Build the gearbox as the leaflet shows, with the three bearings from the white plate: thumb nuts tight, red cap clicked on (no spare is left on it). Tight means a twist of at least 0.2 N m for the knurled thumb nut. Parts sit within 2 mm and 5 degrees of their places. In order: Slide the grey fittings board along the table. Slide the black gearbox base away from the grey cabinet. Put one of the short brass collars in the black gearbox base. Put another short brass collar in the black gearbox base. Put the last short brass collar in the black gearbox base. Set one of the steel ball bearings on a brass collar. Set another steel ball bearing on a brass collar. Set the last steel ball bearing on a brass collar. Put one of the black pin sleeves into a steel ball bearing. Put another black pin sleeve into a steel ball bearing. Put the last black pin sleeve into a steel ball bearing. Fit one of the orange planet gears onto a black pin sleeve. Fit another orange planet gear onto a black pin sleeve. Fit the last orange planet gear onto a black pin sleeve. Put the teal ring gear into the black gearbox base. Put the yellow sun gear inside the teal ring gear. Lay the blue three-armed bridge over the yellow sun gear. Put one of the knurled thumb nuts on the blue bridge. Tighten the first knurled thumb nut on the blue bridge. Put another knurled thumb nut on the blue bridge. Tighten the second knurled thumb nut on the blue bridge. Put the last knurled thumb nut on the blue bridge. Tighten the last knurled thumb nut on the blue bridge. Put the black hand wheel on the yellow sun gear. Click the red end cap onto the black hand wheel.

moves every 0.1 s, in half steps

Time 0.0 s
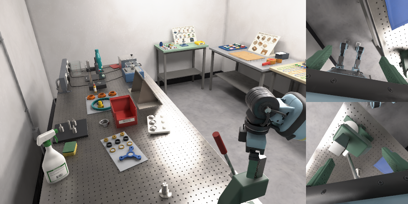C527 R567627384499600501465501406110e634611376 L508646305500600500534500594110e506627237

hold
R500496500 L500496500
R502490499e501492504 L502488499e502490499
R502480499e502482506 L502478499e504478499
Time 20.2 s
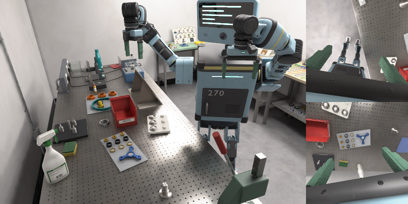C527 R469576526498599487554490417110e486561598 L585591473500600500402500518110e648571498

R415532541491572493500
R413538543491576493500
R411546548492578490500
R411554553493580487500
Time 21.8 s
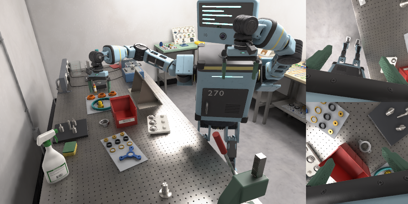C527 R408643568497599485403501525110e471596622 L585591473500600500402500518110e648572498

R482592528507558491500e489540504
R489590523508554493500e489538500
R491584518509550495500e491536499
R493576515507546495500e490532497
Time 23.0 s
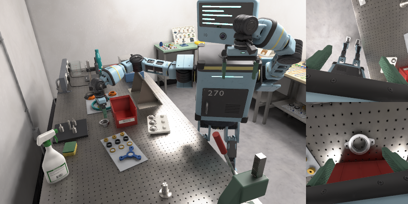C527 R404685577500600499458501591110e466614620 L585591473500600500402500518110e648571498

R500514500502508499500
R500506500
R501502502500502500500
hold
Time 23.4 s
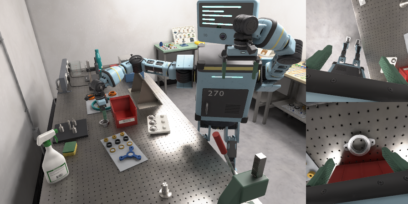C527 R404687577500600500462500593110e465615620 L585591473500600500402500518110e648571498

R500500500
hold
R500506500500500500478
R497526503
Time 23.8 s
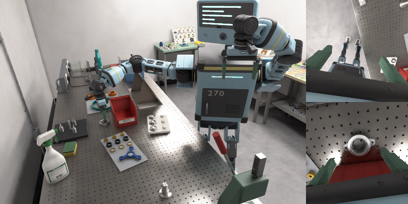C527 R404688577500600500462500593097e465615619 L585591473500600500402500518110e648571498

R496546506
R494554506502502499500
R493552505
R496546501501500502500
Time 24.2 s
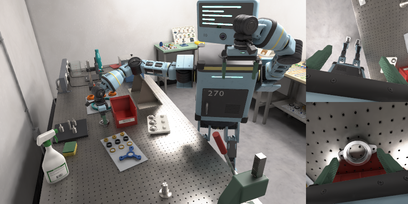C527 R403700578501600500463500593088e464617616 L585591473500600500402500518110e648571498

R500536500
R501520502
R500508500
hold
hold
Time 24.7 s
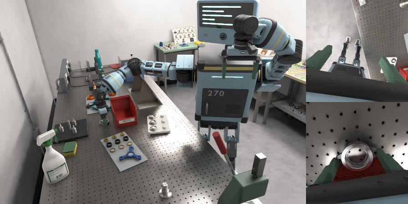C527 R403704578500600500463500593088e463618614 L585591473500600500402500518110e648571498

R500502500500500500469
hold
hold
hold
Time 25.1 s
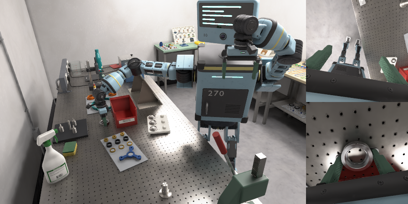C527 R403704578500600500463500593067e463618614 L585591473500600500402500518110e648571498

R500494500
R500470500
R503448490e506494517
R509442461
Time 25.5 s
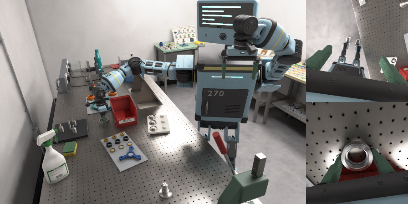C527 R403698577500600500463500593067e464617616 L585591473500600500402500518110e648571498

R516452431
R522476407
R523492396
R524500394
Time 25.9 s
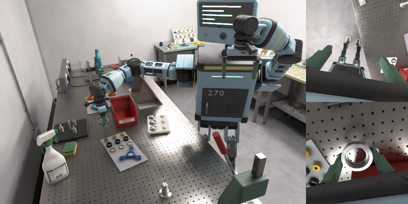C527 R407691559500600500463500593067e462618610 L585591472500600500402500518110e648571498

R527500395
R532500398
R542500402
R559500414
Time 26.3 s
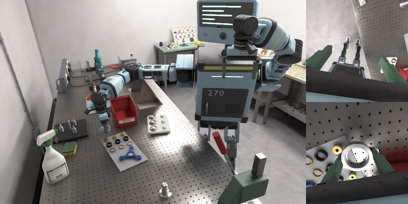C527 R415692537500600500463500593067e458622598 L585591473500600500402500518110e648571498

R575498429
R588498450
R598500465
R604500476
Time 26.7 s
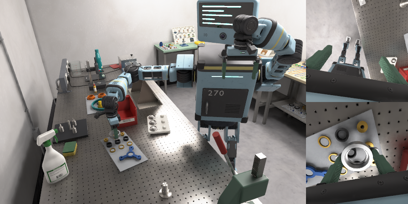C527 R434691525500600500463500593067e458623596 L585591473500600500402500518110e648571498

R606500482
R606500482
R606500482
R606500482
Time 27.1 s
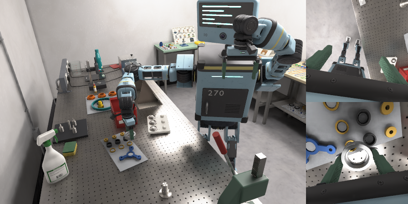C527 R457691520500600500463500593067e458623596 L585591473500600500402500518110e648571498

R606500482500500500500
R603502480
R592510484
R564532490
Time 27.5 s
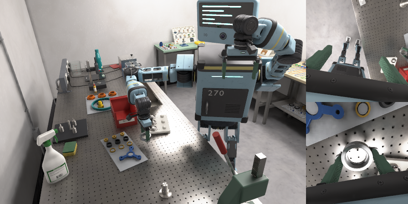C527 R479693517500600500463500593067e458626589 L585591473500600500402500518110e648571498

R536548494
R516546497e500508481
R504534499
R500522500
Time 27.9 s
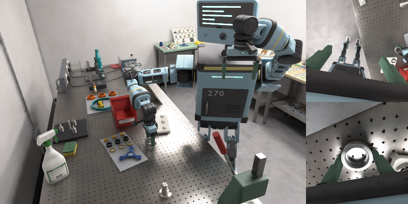C527 R484702515500600500463500593067e458628585 L585591472500600500402500518110e648572498

R499516503
R498508501
R500502500
hold
hold
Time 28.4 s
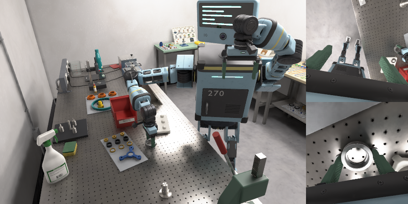C527 R484704516501600500463500593067e458629585 L585591473500600500402500518110e648571498

R500500500500500500500
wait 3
R500500500500500500510
R500500500500500500509
hold
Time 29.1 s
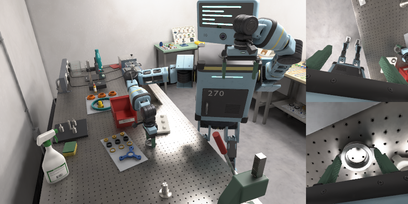C527 R484704516501600500463501593076e458629585 L585591473500600500402500518110e648571498

hold
R498498501
R491478499501502502500
R478456497501508502500
R446456491502522499500
